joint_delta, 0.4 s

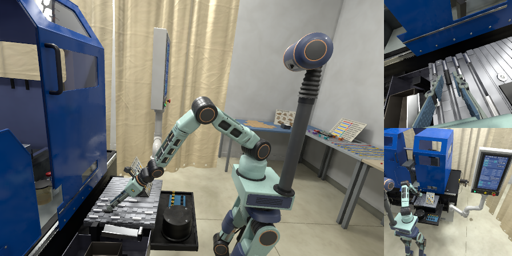R joints -26 54 -19 103 -10 -19 31, 699 105 889, 69 4 -72, 2 -100 -4, 30. Torso joints 428. Base. Camera 375 886 1514, -2 -96 -26, -100 0 9

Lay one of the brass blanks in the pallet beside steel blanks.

R596396595622480539557500 B500500500
